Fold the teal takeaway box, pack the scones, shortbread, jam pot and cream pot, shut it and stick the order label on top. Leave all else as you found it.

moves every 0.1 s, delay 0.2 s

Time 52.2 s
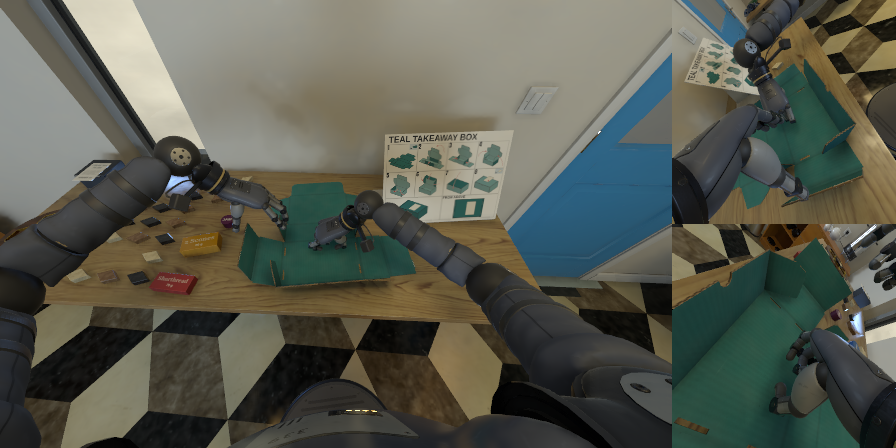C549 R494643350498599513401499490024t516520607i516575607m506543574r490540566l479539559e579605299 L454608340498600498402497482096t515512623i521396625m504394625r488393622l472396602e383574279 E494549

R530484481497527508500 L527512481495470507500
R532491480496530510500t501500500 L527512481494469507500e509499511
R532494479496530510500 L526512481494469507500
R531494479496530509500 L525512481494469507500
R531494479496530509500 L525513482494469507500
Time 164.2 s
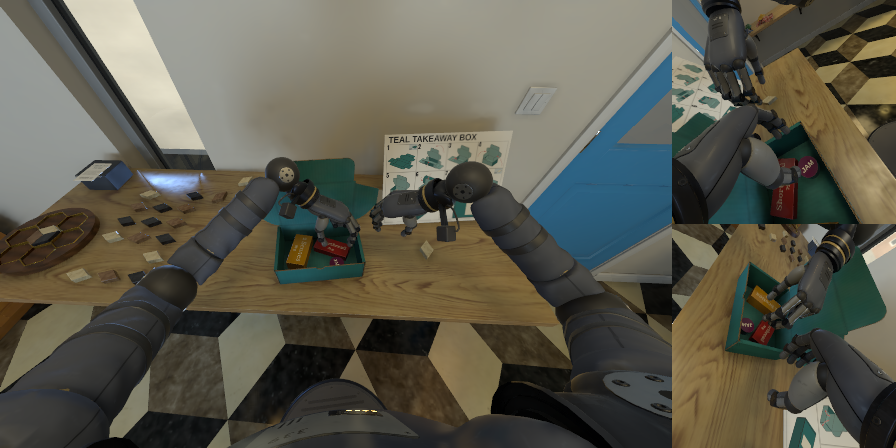C549 R536612342506599516406500533050t515514624i521579625m504579625r487580622l473582609e611598283 L501619338507598483400506495051t515486625i524420625m506420626r490460566l478461559e423598294 E494549

L486501500500491500500t500508500i500492500m500492500
L471501500501482500500t500516500i500483500m500484500
L458501499501475500500
L452501499500470500500
L450501499500469499500
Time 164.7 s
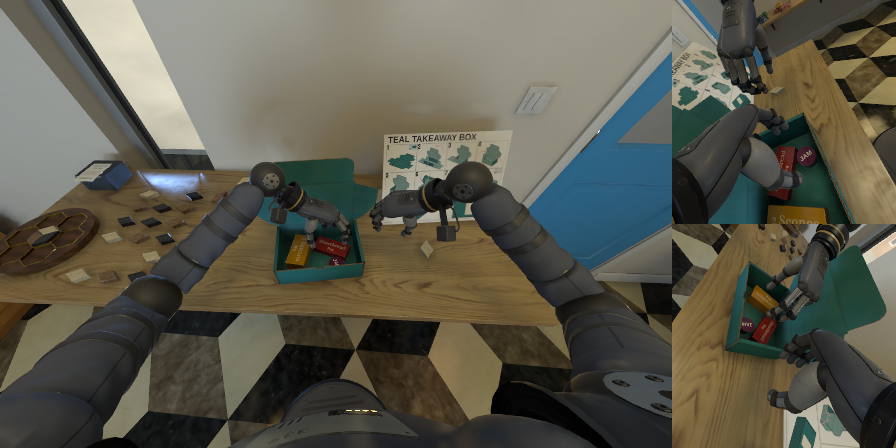C549 R536612342505599516406500533050t515514624i521579625m504579625r487580622l473582609e610598282 L493619338510598485403507477075t515497625i524408626m506408626r490460566l478461560e416600289 E494549

L451501499501469499500
L452501499501468500500
L452501499500468500500
L451501500500469500500
L450502502500469500500
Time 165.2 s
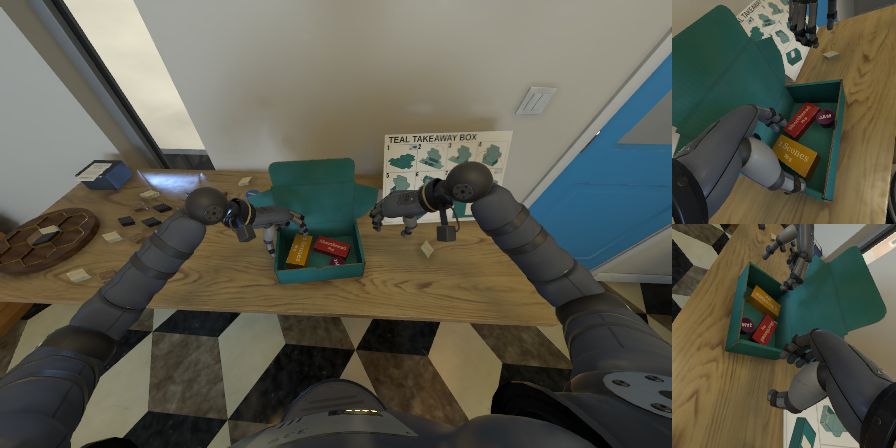C549 R536612342505599516406500533050t515514624i521579625m504579625r487580622l473582609e611598283 L466620338518598495433508426084t515503625i524404625m506404626r490460566l478461560e394604269 E494549

L449503508500469500500
L448504515500469500500
L448506524500472500500
L450507532501475501500
L454508538501479501500
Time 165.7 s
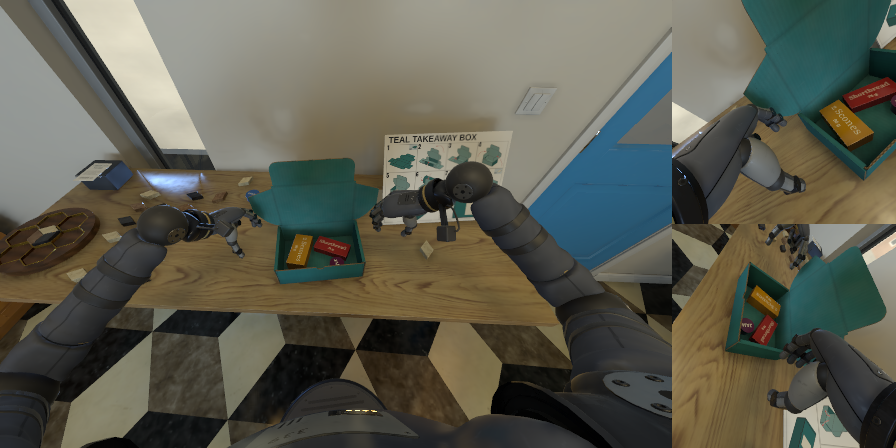C549 R536612342506599516406500533050t515514624i521579625m504579625r487580622l473582609e611598283 L438621343518598506486509401084t515503625i524404625m506404626r490460566l478461560e383602253 E494549

L457509542500482500500
L458509544500483500500
L459508545501483501500
L460508545501484501500
L462508544500485501500
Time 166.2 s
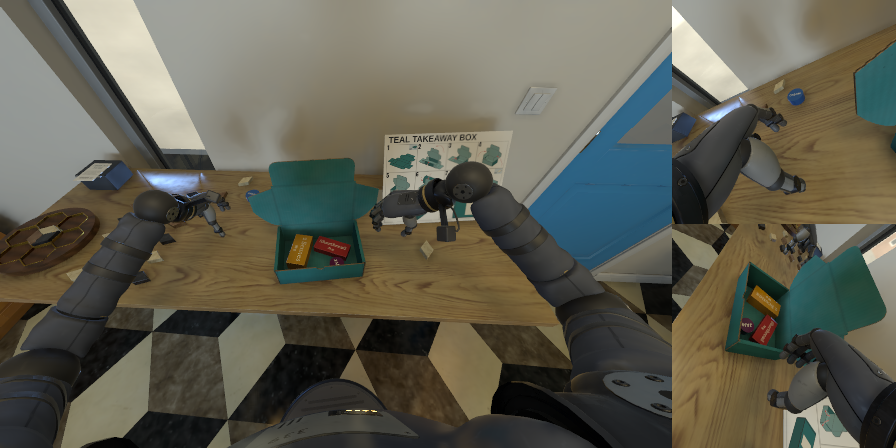C549 R536612342506599516406500533050t515514624i521579625m504579625r487580622l473582609e611598283 L413626365515598513523509403084t515502625i524404625m506404626r490460566l478461560e387603259 E494549

L468507537500487501500
L476506528501490501500
L487503516501494501500
hold
hold
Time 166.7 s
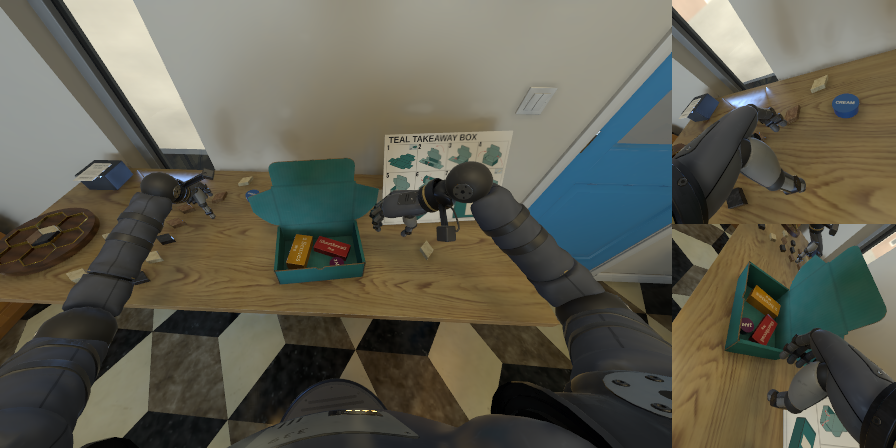C549 R536612342506599516406500533050t515514624i521579625m504579625r487580622l473582609e611598282 L394630384510598517546510412084t515502625i524404625m506404626r490460566l478461560e395599275 E494549

hold
hold
hold
B502500495
B507500481
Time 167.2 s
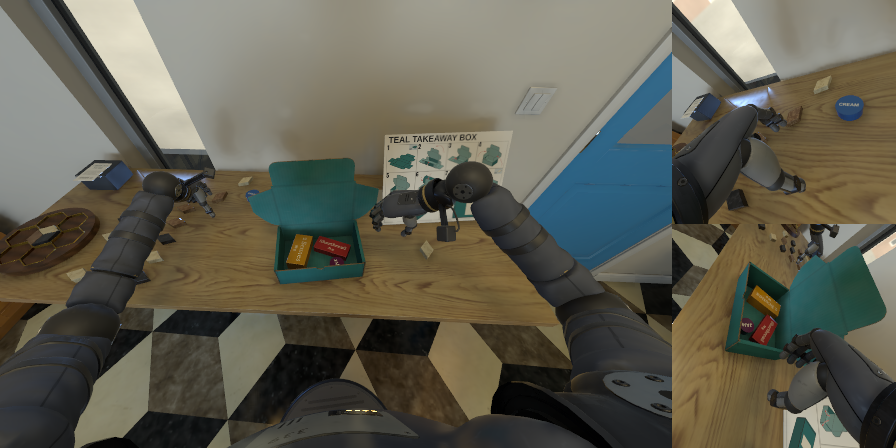C549 R536612342506599516406500533050t515514624i521579625m504579625r487580622l473582609e611598283 L395629385510598517546510412084t515502625i524404625m506404626r490460566l478461560e395599276 E494549

L501500501 B513500462
R502501502 B517499448
L503501504 B517499447
B513499459
B506500479
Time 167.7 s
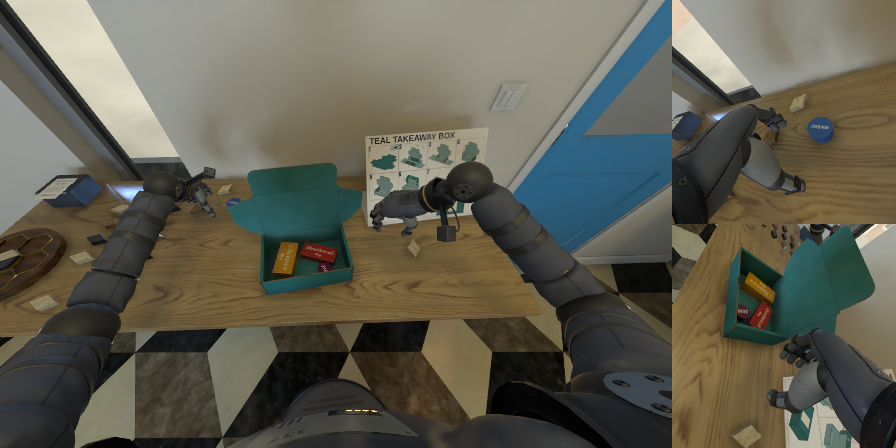C549 R536612342506599516406500533050t515514624i521579625m504579625r487580622l473582609e610598284 L395630385510598517546510412084t515502625i524404625m506404626r490460566l478461560e395599272 E494549

R498498496 L497498495
R497498496 L496498495
hold
hold
hold
